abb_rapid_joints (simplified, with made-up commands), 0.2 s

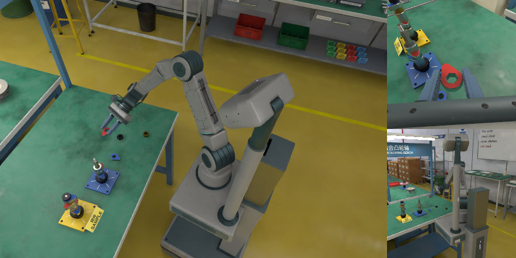R joints 30 34 23 111 64 52 48, 578 85 170, 25 81 -53, 95 -30 -1, 36. Torso joints 542. Base. Camera -97 639 1221, 25 -57 -79, -88 -46 6
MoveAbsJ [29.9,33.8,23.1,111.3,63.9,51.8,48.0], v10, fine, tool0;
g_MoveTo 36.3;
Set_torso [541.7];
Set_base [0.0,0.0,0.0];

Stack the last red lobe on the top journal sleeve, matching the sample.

MoveAbsJ [28.4,29.3,25.6,116.3,66.1,51.2,47.5], v300, fine, tool0;
g_MoveTo 26.3;
Set_base [0.1,0.0,0.0];
